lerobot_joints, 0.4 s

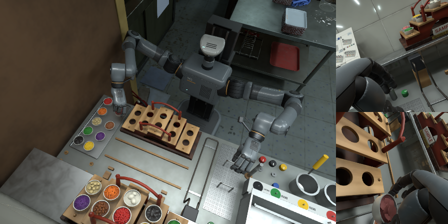R joints 104 106 -80 122 107 -57 -15, 547 -298 906, 28 -19 -94, 66 75 4, 32, tips 16 13 124, 26 79 125, 6 44 66, -13 42 59. L joints 130 118 -105 108 -88 50 -145, 551 345 980, 44 -19 -88, -89 -21 -41, 36, tips 17 -20 124, 26 -73 125, 6 -73 125, -15 -73 121. Torso joints 347. Base. Camera 980 220 1869, -49 -25 -84, -49 87 3
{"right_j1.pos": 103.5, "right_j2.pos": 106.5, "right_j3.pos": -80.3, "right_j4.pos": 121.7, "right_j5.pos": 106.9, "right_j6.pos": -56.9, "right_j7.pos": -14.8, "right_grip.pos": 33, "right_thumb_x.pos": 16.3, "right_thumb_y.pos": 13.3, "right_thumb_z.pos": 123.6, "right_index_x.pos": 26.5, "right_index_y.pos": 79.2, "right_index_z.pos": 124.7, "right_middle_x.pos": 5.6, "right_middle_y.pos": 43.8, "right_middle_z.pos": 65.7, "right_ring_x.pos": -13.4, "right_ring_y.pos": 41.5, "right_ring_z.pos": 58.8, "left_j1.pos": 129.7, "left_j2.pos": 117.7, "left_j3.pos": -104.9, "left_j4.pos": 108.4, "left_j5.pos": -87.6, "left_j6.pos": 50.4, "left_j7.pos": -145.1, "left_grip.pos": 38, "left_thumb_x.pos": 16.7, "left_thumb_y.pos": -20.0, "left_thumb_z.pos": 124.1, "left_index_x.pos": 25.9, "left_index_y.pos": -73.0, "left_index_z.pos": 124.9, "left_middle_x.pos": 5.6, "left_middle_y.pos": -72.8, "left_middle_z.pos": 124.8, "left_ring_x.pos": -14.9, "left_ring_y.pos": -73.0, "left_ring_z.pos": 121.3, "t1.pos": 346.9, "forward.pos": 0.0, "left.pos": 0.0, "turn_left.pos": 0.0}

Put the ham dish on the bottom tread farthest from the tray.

{"right_j1.pos": 110.5, "right_j2.pos": 95.9, "right_j3.pos": -75.2, "right_j4.pos": 121.4, "right_j5.pos": 101.4, "right_j6.pos": -66.8, "right_j7.pos": 4.9, "right_grip.pos": 18, "right_thumb_x.pos": 17.7, "right_thumb_y.pos": 19.9, "right_thumb_z.pos": 123.5, "right_index_x.pos": 25.6, "right_index_y.pos": 73.1, "right_index_z.pos": 124.1, "right_middle_x.pos": 5.6, "right_middle_y.pos": 43.8, "right_middle_z.pos": 65.6, "right_ring_x.pos": -13.3, "right_ring_y.pos": 41.6, "right_ring_z.pos": 58.7, "left_j1.pos": 129.6, "left_j2.pos": 117.8, "left_j3.pos": -104.9, "left_j4.pos": 108.5, "left_j5.pos": -87.6, "left_j6.pos": 50.4, "left_j7.pos": -145.2, "left_grip.pos": 38, "left_thumb_x.pos": 16.8, "left_thumb_y.pos": -20.1, "left_thumb_z.pos": 124.1, "left_index_x.pos": 25.6, "left_index_y.pos": -73.5, "left_index_z.pos": 124.9, "left_middle_x.pos": 5.6, "left_middle_y.pos": -72.9, "left_middle_z.pos": 124.8, "left_ring_x.pos": -15.1, "left_ring_y.pos": -72.8, "left_ring_z.pos": 121.4, "t1.pos": 347.2, "forward.pos": 0.0, "left.pos": 0.0, "turn_left.pos": 0.0}
